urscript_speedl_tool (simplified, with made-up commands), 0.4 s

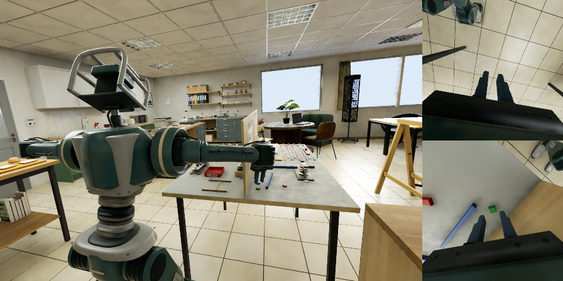R 241 435 990, -9 98 17, -88 0 -47, 32. L -641 380 1068, 0 100 0, -96 0 27, 19. Base. Camera 492, -1 19 98, 100 7 0

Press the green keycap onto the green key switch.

right: speedl(in_tool([0.000, -0.001, 0.048, 0.00, 0.00, -0.01]), a=5)
right: rq_move(181)
left: speedl(in_tool([0.000, 0.000, 0.000, 0.00, 0.00, 0.00]), a=5)
left: rq_move(211)
set_base([0.000, 0.000, 0.000])
